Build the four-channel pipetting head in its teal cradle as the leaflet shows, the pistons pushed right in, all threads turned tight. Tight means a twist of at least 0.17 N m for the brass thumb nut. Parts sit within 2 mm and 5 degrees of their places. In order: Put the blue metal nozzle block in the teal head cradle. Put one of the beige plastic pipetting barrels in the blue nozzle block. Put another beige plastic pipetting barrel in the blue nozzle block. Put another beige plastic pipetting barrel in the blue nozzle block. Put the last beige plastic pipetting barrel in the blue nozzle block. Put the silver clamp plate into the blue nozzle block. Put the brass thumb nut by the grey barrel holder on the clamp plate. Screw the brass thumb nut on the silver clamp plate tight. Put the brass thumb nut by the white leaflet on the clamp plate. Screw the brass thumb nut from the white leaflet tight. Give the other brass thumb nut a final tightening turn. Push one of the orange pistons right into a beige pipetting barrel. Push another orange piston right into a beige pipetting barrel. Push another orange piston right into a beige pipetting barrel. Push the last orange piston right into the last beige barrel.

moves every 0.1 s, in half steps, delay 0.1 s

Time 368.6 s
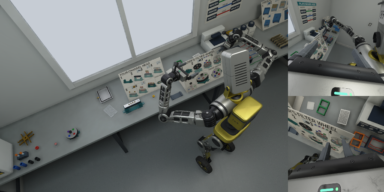C557 R622834570461589525553500585036e699811518 L545770471579525556558497419110e493821410

R542554485496466489500
R542554485496466489500
R542554485496466489500
R542554485498466488500
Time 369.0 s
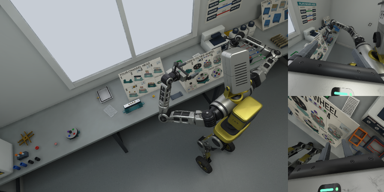C557 R632846566464593510527500596036e704808513 L545770471579525556558497419110e493821410

R542554487498466488500
R545554489499466486500
R545554493499466486500
R544554495500466488500
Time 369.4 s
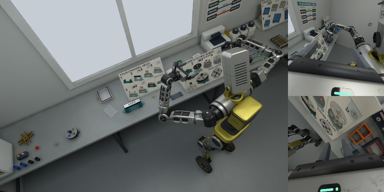C557 R642858563472596501502500600036e707807511 L545770471579525556558497419110e493821410

R542556497501466487500
R541558500501466487500
R540556504504464489500
R538558506504464489500
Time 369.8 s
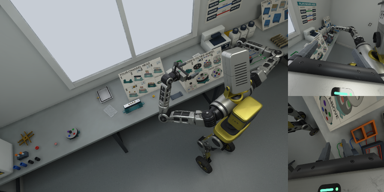C557 R651871563481598495477500597036e707807511 L545770471579525556558497419110e493821410

R537558511504466489500
R534558515506466489500
R532558518506466489500
R529558521506466489500
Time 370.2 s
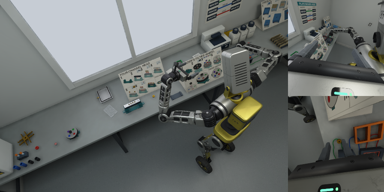C557 R658883566490599495452500588036e705810512 L545770471579525556558497419110e493821410

R525558521506468491500
R519556521508470490500
R511546514507476493500
R506532507505482495500
